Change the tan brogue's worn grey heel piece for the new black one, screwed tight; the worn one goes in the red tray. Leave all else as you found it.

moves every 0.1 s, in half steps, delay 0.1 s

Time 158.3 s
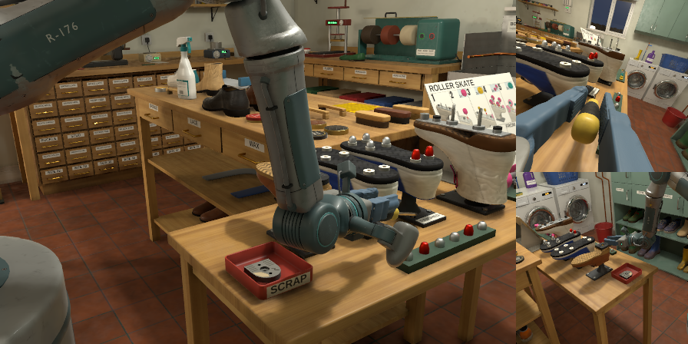C518 R563581452569518571571503430025e493477395

R490526510
hold
hold
hold
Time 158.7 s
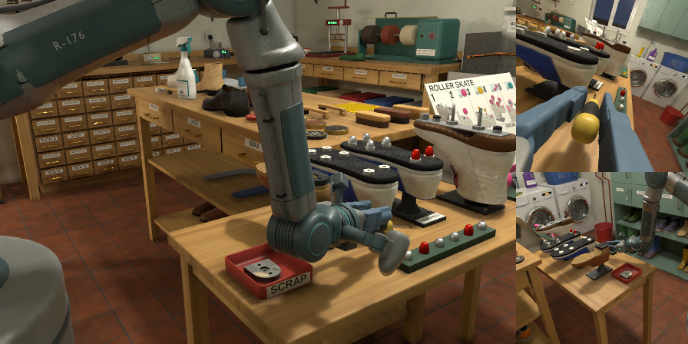C518 R561587454568520570571500430025e493481398

hold
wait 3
R497506499
R497516499498500501500
R497522499497500504500
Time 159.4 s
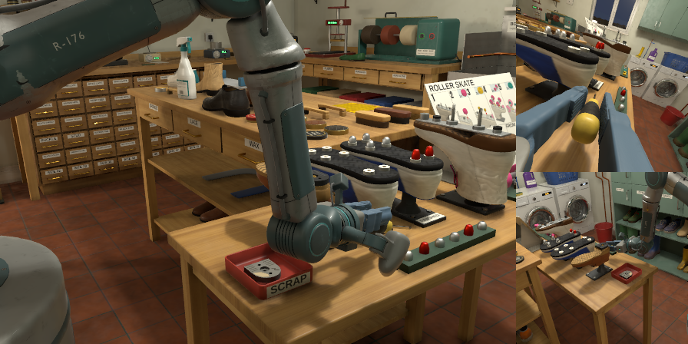C518 R561588454568521570572500430025e493482398

R497518499495500507500
R495518498494502510500
R494518497492502511500
R496516497494500510500
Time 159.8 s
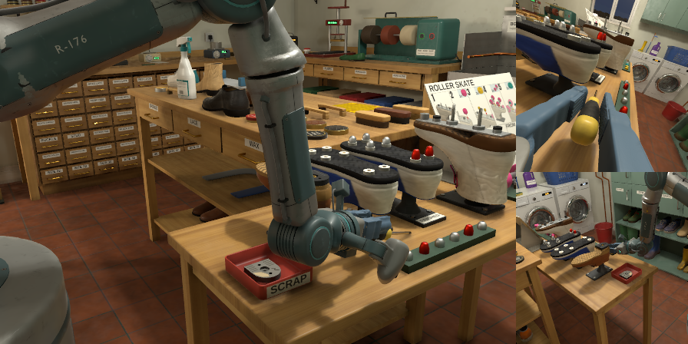C518 R561592454568526569571502430025e494483399

R496514497494500510500
R498516496494500510500
R496516497494500510500
R496516497494500510500
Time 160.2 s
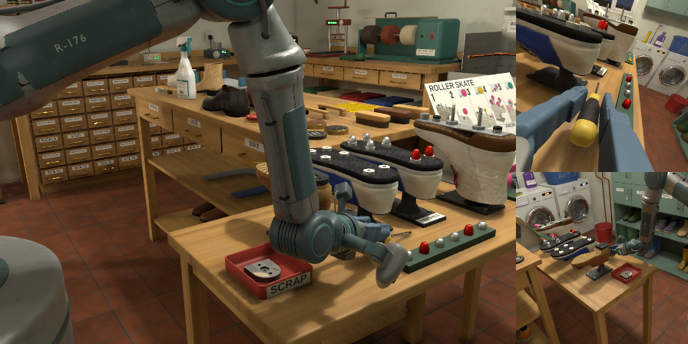C518 R561596453566533568571504430025e494483399

R496516497494500510500
R497512499494500510500
R498510501496498509500
R498508501495498507500
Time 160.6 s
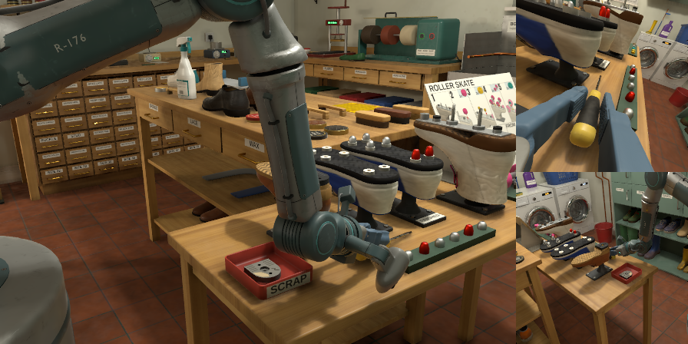C518 R561600453563540567571506429024e494483399

R497508499497500506500
R497504499497500504500
hold
hold
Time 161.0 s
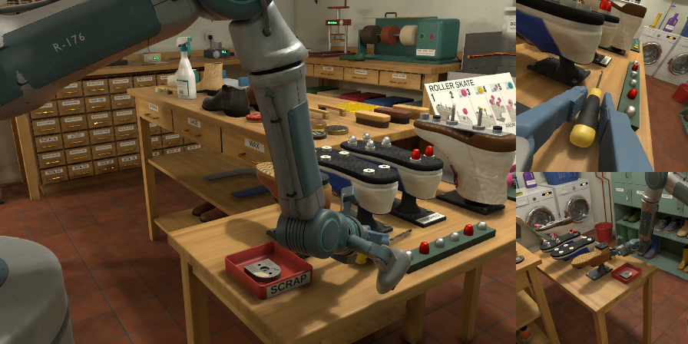C518 R560601453561542567571507430024e494482398

R497498499500500500500
hold
hold
hold
R497498499500500500511
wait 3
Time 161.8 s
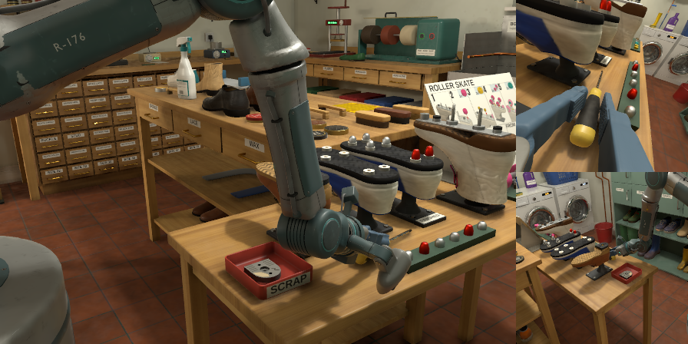C518 R560601453561543567571508430030e494482398

hold
hold
hold
R498486496497500499500
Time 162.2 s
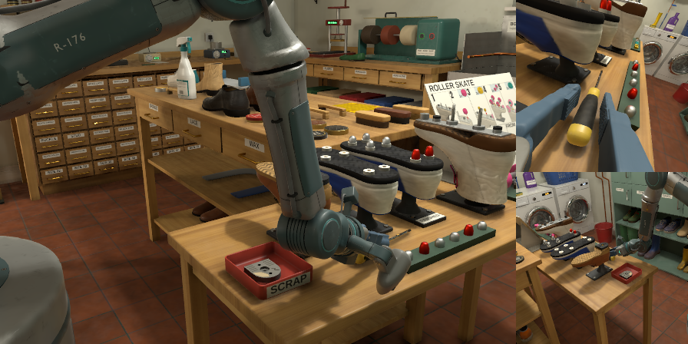C518 R560601453561543567571508430035e494482398

R496476493496500497500
R494474485492500493500
R490482478490500490500
R490486474490500490500
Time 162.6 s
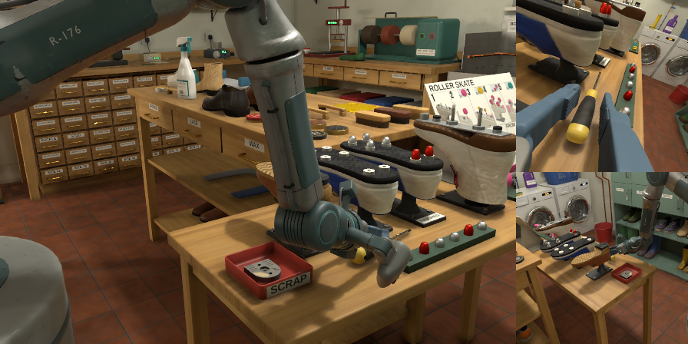C518 R560598451562544565571503430035e492479398

R491490475492500490500
R493500483494500494500
R496506493
R497506499
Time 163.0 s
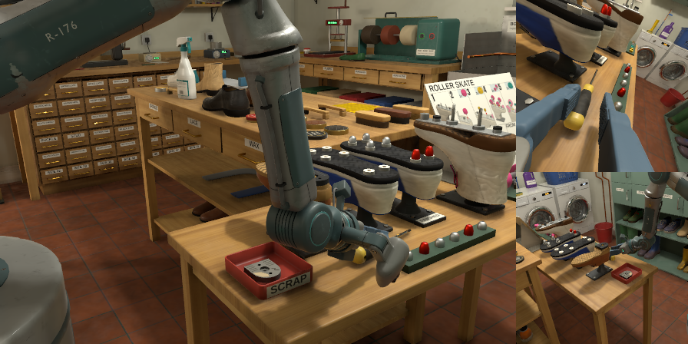C518 R559597447565543563571495430035e492477396

hold
R497498499
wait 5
R497498499
hold
hold
R500500496
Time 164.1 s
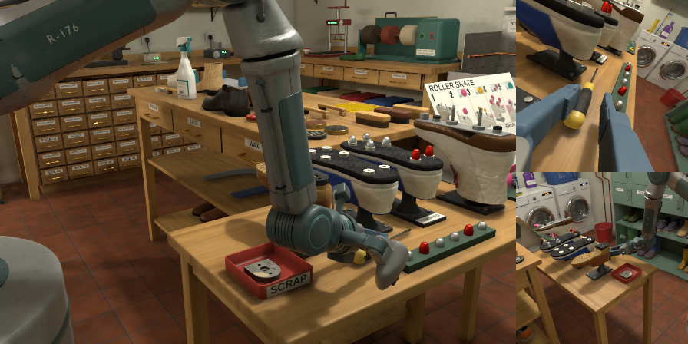C518 R559598447565543563571495430035e492478396

R504500491
R509498488
R511496487
R511498487
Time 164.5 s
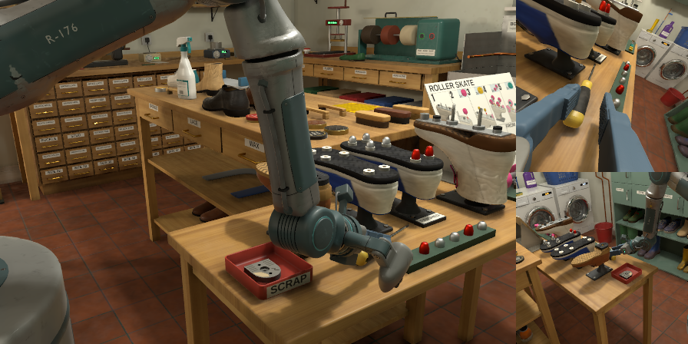C518 R560598445564543563571496430036e493478395

R513498486
R513500486
R513500486
R511500487
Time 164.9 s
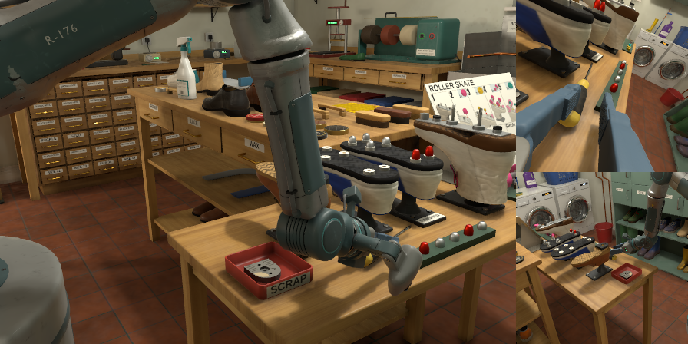C518 R563598443564543563571496430035e494478392

R510502485
R510502485
R508502486
R506494490
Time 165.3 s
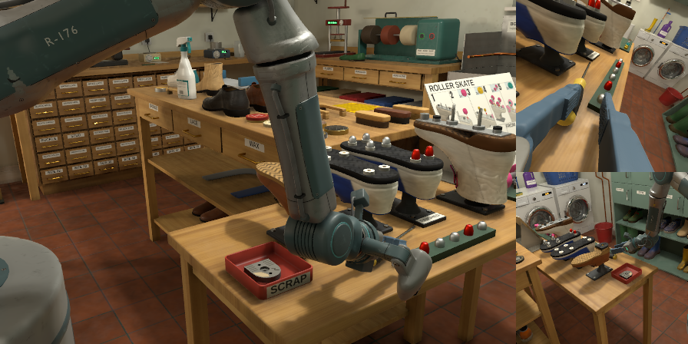C518 R565598440565543563571496430035e495479390

R502484495499500498500
R499470498
R499466498
R499474498
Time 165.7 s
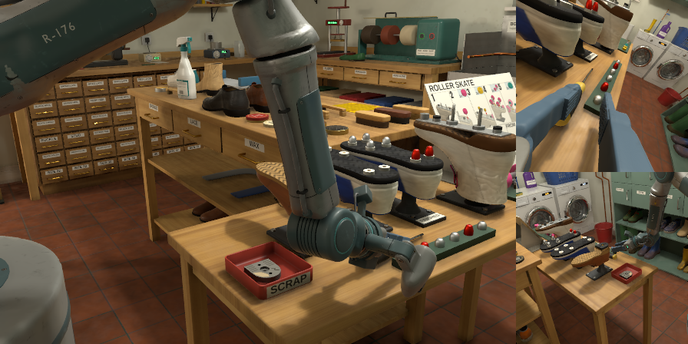C518 R566595439565543563571495430035e495477389

hold
hold
hold
R493464499497498504525
R486428496496494509500
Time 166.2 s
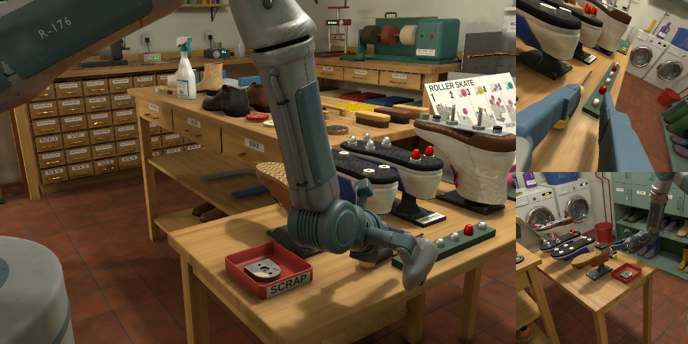C518 R566593439565543563571495430035e494475388

R475392491491488521500
R462382484484486529500
R457374480480486529500
R454376479478490526500
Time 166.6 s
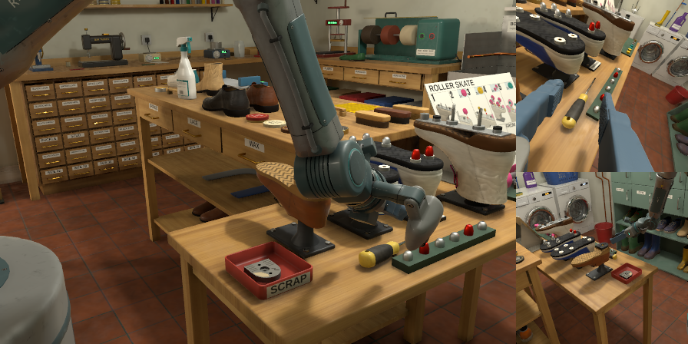C518 R562575437554554564576500435060e482456383

R459386479478494519500
R463394479480498513500
R471416484484500509500
R477436487487500505500
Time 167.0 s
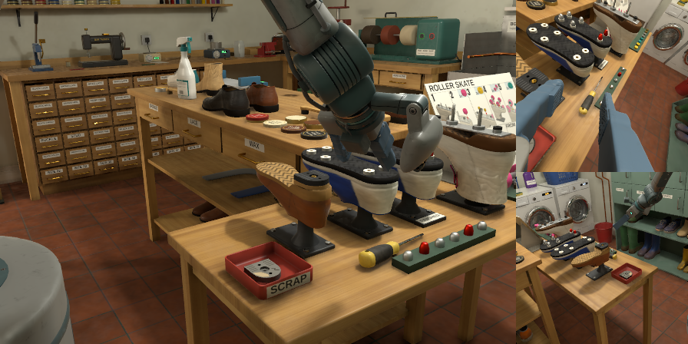C518 R554552433543570557579502438060e462438378

R485464494
hold
hold
hold
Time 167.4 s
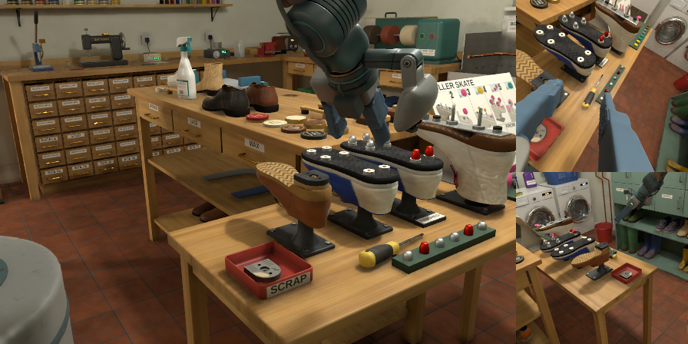C518 R551544431542574553579500438060e455434377

R496496500500500500500
hold
hold
hold
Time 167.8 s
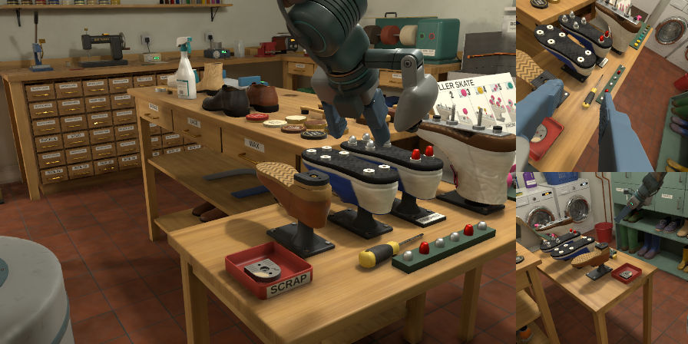C518 R551544432542574553579500438060e455433377

hold
hold
hold
hold
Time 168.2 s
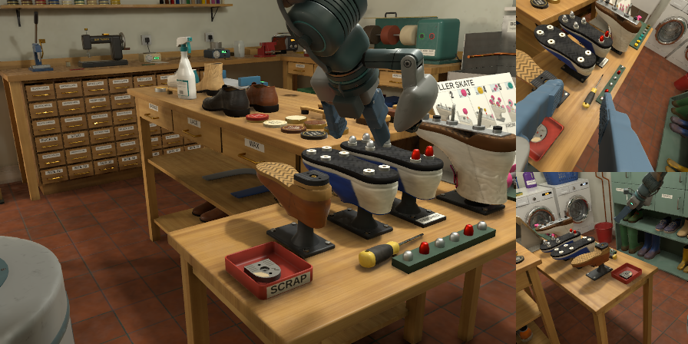C518 R551544432542574553579500438060e455433377

hold
hold
hold
hold
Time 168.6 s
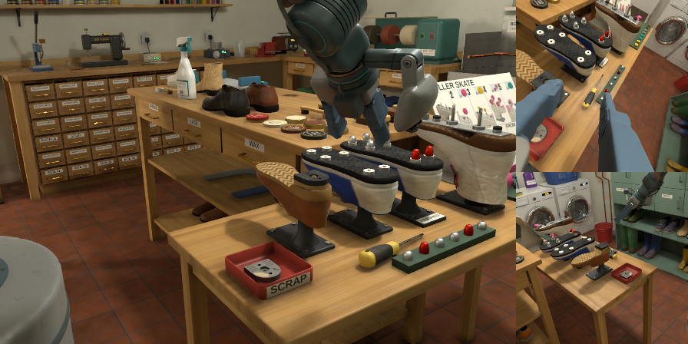C518 R551544432542574553579500438060e455433377

done
